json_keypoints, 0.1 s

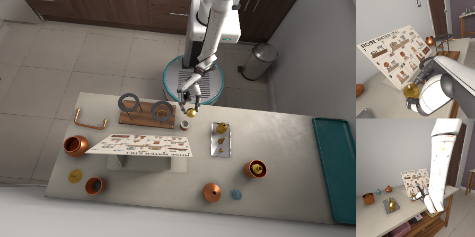R 632 -102 90, 79 20 -59, 28 -96 4, 25, tips 21 35 177, 22 99 178, 9 64 89, -14 60 80, -31 59 72. Base. Camera 1019 -199 940, -36 3 -93, -3 100 5
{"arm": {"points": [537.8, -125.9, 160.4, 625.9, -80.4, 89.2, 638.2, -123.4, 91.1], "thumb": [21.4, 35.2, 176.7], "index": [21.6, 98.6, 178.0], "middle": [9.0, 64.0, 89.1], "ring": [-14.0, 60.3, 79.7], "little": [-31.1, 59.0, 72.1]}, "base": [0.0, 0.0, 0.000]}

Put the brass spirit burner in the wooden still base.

{"arm": {"points": [491.1, -145.2, 144.3, 587.8, -116.6, 77.6, 592.6, -145.5, 78.7], "thumb": [22.4, 47.7, 174.4], "index": [23.2, 86.1, 175.2], "middle": [9.1, 64.1, 89.0], "ring": [-14.2, 60.6, 79.4], "little": [-30.6, 59.0, 72.0]}}
